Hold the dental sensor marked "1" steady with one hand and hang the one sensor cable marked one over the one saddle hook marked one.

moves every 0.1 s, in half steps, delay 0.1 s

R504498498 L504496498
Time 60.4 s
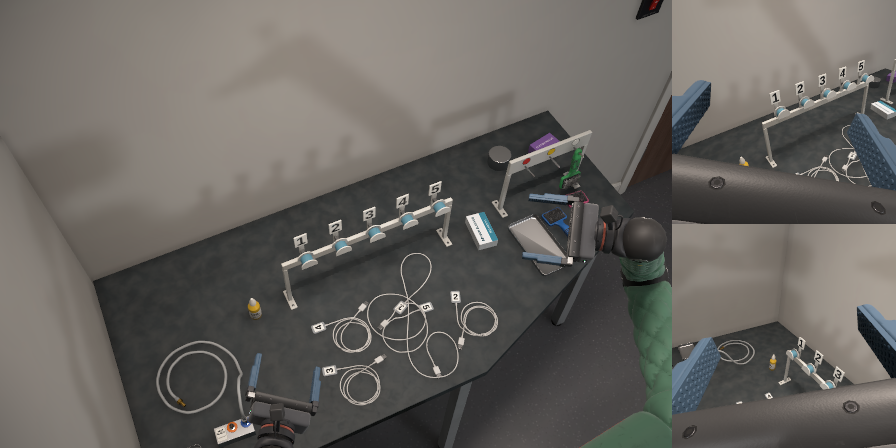C555 R585800454403507522518465592110e684903484 L465834398509507599594532489110e437936280

R504494498 L504494498
R504486498e497496498 L504486498e500488500
R504474498e497486498 L503474499e500476500
R505464499e499476497 L504462498e500466500
R505456499e498466499 L504454498e498456499
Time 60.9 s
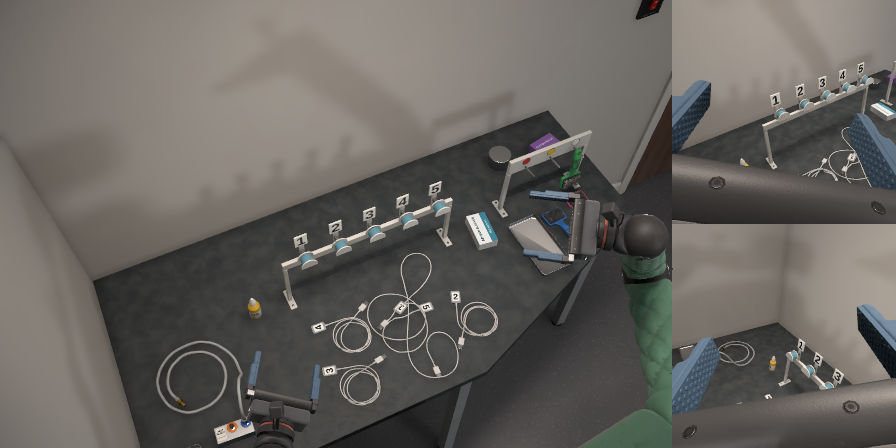C555 R585796454403507522518465592110e684901484 L464831398509507599594532489110e436933280

R504446498e495458501 L504446498e494448499
R504448498e495458501 L503446499e495448501
R503452499e497462498 L503450499e497452501
R503454499e498464499 L504452498e498454499
R504456498e497466498 L504456498e501458498
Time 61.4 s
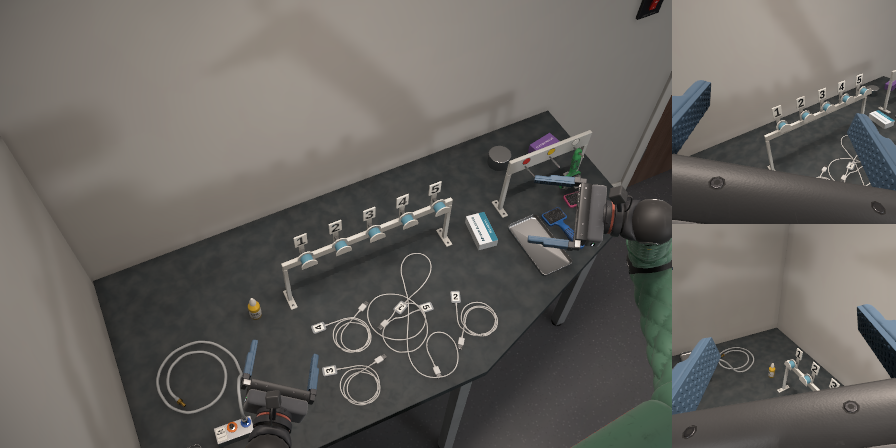C555 R584784454403507522518465592110e684889484 L464818398509507599594532489110e436921280

R505454499e497466498 L504454498e500458500
R505454499e497466498 L505454499e500456500
R504454498e498466499 L505454499e498456499
R504456498e498468499 L504456498e500458500
R504458498e498468499 L504456498e500458500
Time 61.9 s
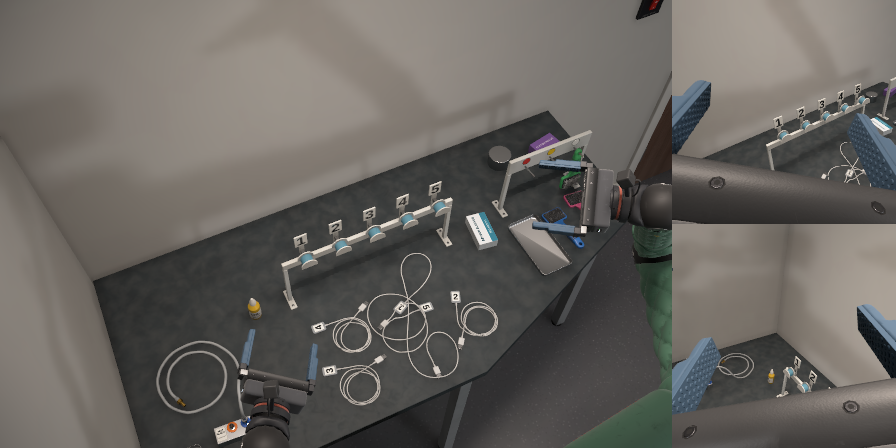C555 R585772454403507522518465592110e684877484 L465807398509507599594532489110e436909280

R504456498e497466498 L504454498e498456499
R505458499e497470498 L504458498e500460500
R505458499e497470498 L503458499e500460500
R503458499e497468498 L503456499e500458500
R503456499e498468499 L504454498e500456500
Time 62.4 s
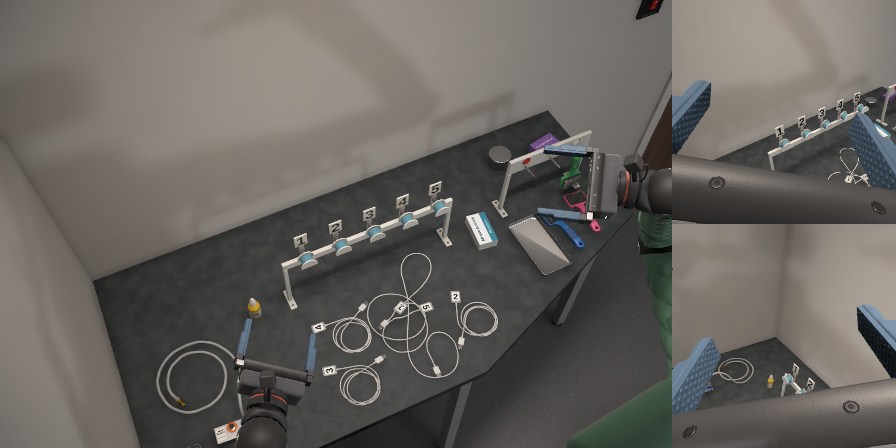C555 R585762454403507522518465592110e684866484 L464796398509507599594532489110e436899280

R504454498e498466499 L504454498e500456500
R506456497e497466498 L504454498e500456500
R505460499e498470496 L504458498e503460499
R504470498e500482496 L504470498e507474500
R504480498 L505480499e504482500
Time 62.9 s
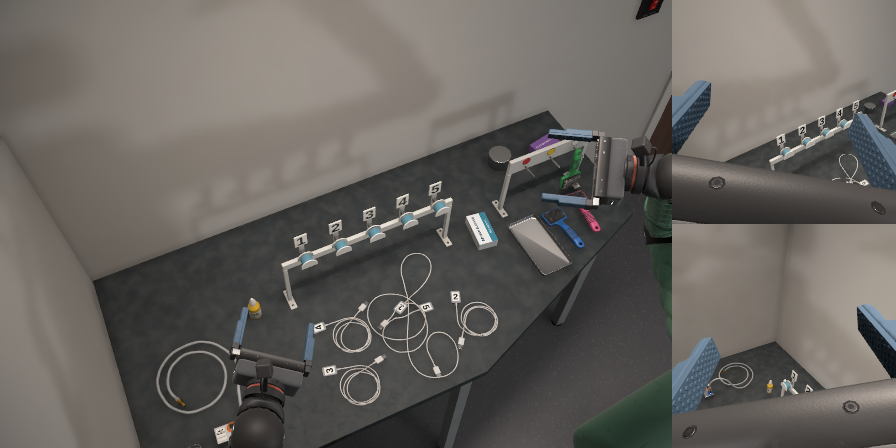C555 R585751454403507522518466592110e684856484 L464786398509507599594532489110e436888280

hold
hold
hold
hold
hold
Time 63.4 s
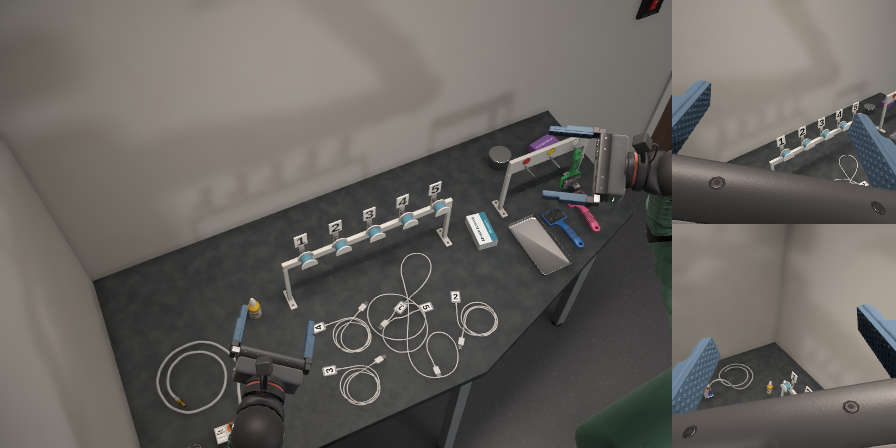C555 R584750454403507522518466592110e685853484 L465785398509507599594532489110e437886280

R496518502497506501500 L504522498500500500496
R486546508494512499495 L504552498500502500489
R474572513489518498500 L503580499
R467586518488522497491 L506598501499502502488
R464596518486524496500e490568481 L512608511e573590482
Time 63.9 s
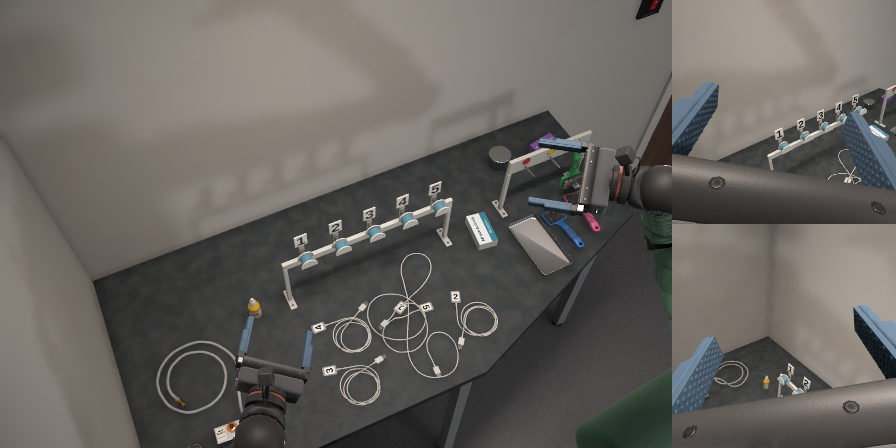C555 R580761456405509531527470592101e685859482 L464797398510507599594532488092e444897280

R466598519485524498496 L521604524497502501496e569574480
R466600519485524498500 L531600539493508500500e550552485
R466600519486524496497 L539594548490514501497e530530492
R465600521486526496500 L545590558486518504500e508510498
R466598519486526496496 L547584562486518504497e494496506
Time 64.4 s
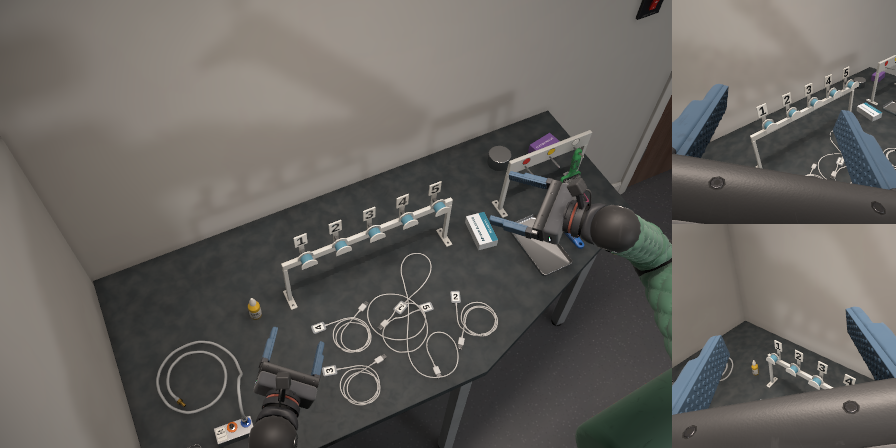C555 R570788462415517549546481587094e683875477 L471825408517512598593532479085e460916276

R468600516486524496500 L548578565486518504500e485490514
R472600512486524496496 L550574566486518504497
R477602508483526497500 L553570568486518504500
R480604502483526497495 L555572569487518502500
R487594499486524496500 L548564560487516502500
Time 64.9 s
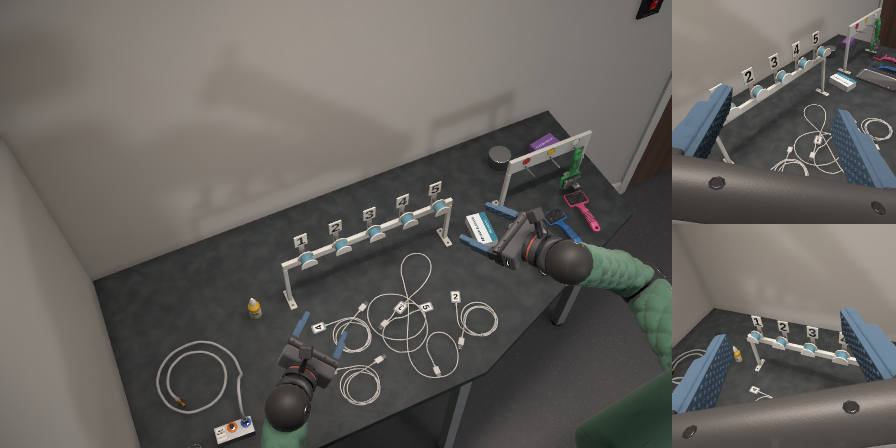C555 R561816466428527564565492576081e677891470 L484846426533525591586531461079e457914279

R491584495489520496500e502530480 L542556555489514503500
R493576492490518497495e553454524 L538550550491512504495
R497576489489518498500e588378560 L539550548492512502500
R503574490489518498500e583344569 L539548548492512502500
R505580487488518497494e555348557 L539554553490512501497
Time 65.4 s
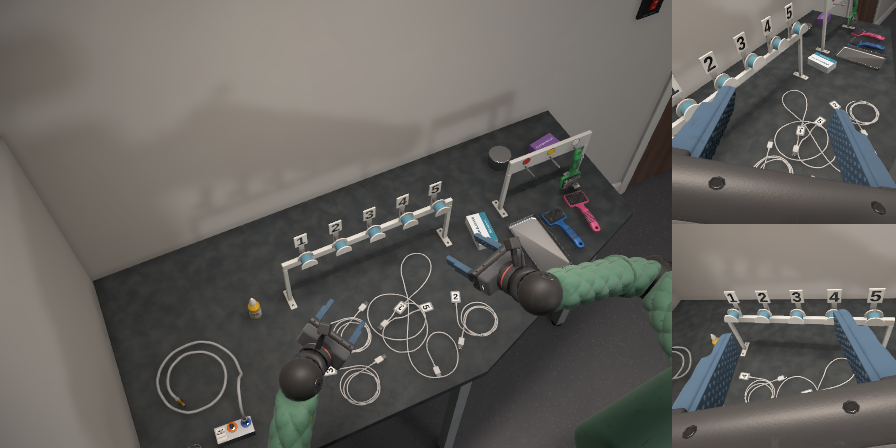C555 R558839465442535574578497563076e684887471 L495862440543533584580529448074e454914290

R507584481486520496500e522366545 L538558554489514503500
R507590476484522495494e497388537 L541562556489516503500
R512598472484522495500e481422526 L547566562489516503500
R515604470484522495495e469460514 L550570569487516502495
R519604467483524497500e462494506 L552570570486516504500
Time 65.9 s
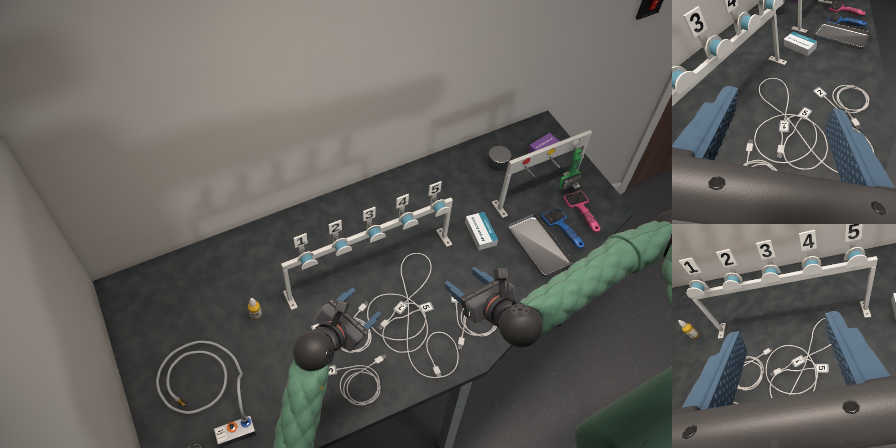C555 R559863460458545579588502547059e688855483 L506879456553542574572525435066e455917305

R517604466483524497494e457508503 L553570568488518505497
R517604463484524495500e448494507 L551572567488518505500
R514600464484524495495e441478510 L548570565487516502497
R515604462484526495500e437476510 L550572566487516502500
R514602464483524497494e437476505 L548570565489516503500
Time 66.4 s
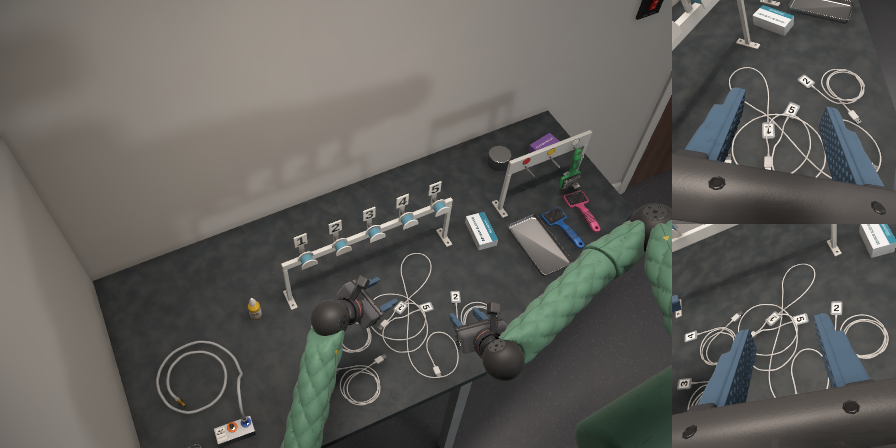C555 R563892451477557579597505525048e675852485 L519899475562551559560518422060e461921327

R516606465483526497500e435478504 L550572569488516505500
R516606468483526497493e436486500 L551572567486516504494
R516604472481526496500e438488496 L552572562486518504500
R513602478481526496497e438484496 L550574557486518504500
R511602485486524496500e442488496 L551578552486518504500
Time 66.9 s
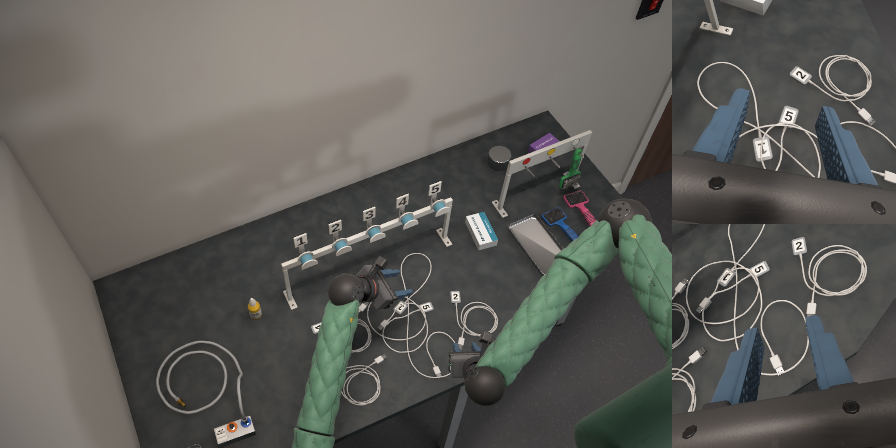C555 R566920443496568573600504501032e657848485 L532920493569559542545509411054e470923348

R508598498488520497500e470520492 L550582541489516503496
R505594512489514498500e499544490 L549584526492512502500
R502588524491512499497e514548492 L547584511494508503500
R501586535492510498500e514544492 L549588496496506502500
R499574538494510499500e516538493 L541578485496504502497
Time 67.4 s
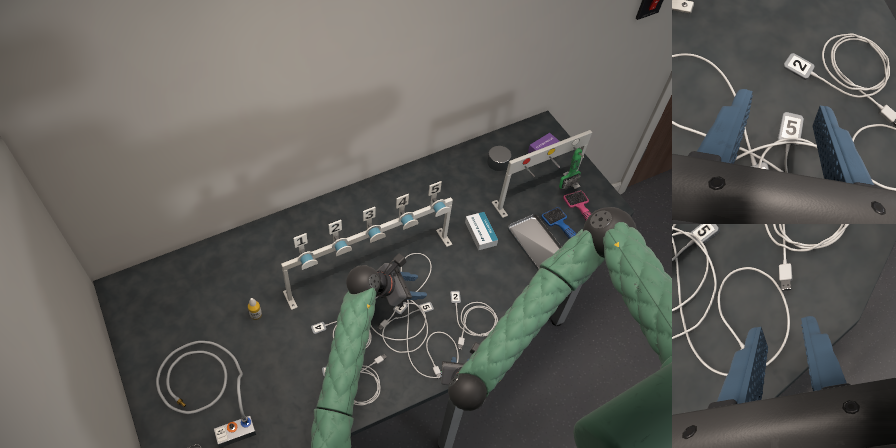C555 R567946446509574566599502485029e650854484 L545943500572563528534502406050e481926362

R498558531496508500500e513532494 L532564481496504502500
R500538521496504500500e509518496 L521542487497504501500
R500518512497502501500 L511522493
hold
L503496499
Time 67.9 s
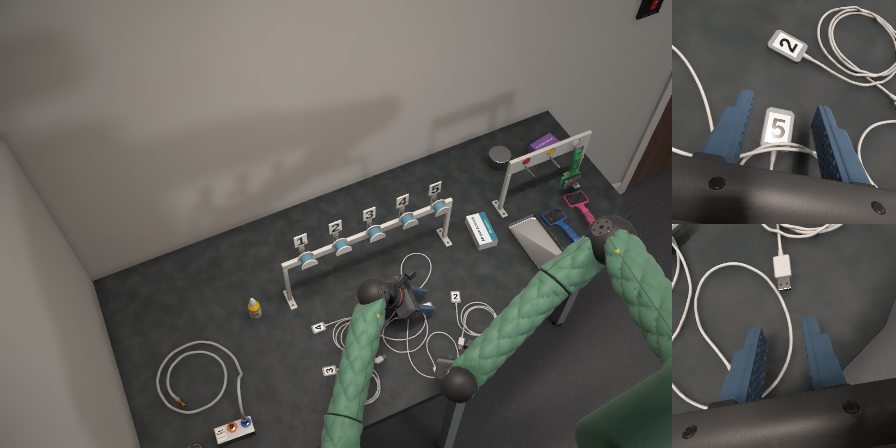C555 R566958453513577563598500480029e652860482 L550956498573564524531500405047e486930360

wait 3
R504496498 L504494498
hold
R504496498
hold
hold
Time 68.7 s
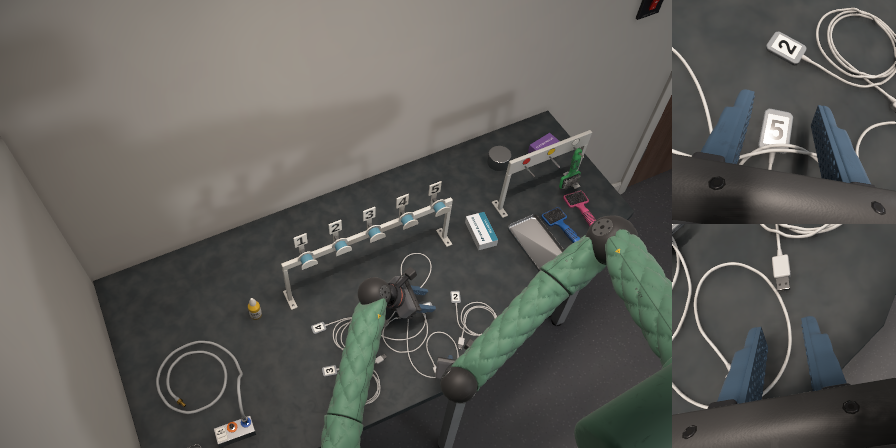C555 R567958453512577563598500480029e652860482 L551955497573564524531500405047e486930360

R503498499500500500489 L503496499500500500490
R503500499 L503500499
R502504501 L504504500
R503508502 L507506500
R503508502 L507506500
R505508503 L507508500499500502500
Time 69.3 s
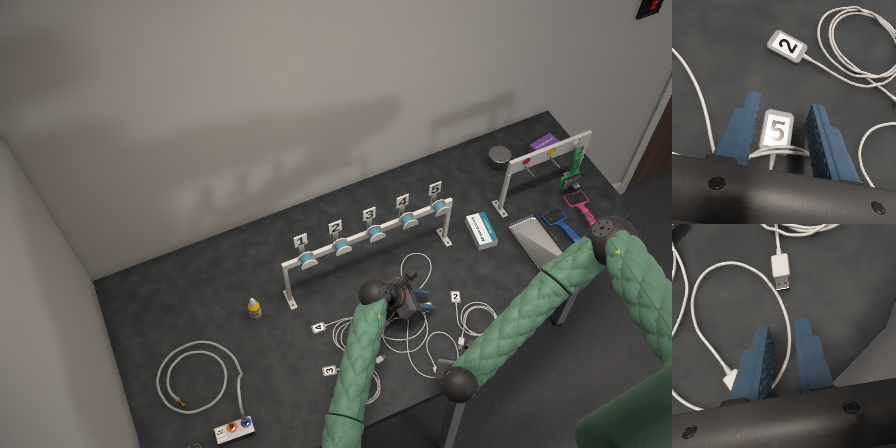C555 R567959453513577563598500480018e652861482 L551957498573564524531500405037e486930360

R503508502 L507508500
R503510502 L505506499
R502508501 L503506499
R500506500 L501506498
R501504498 L503504499
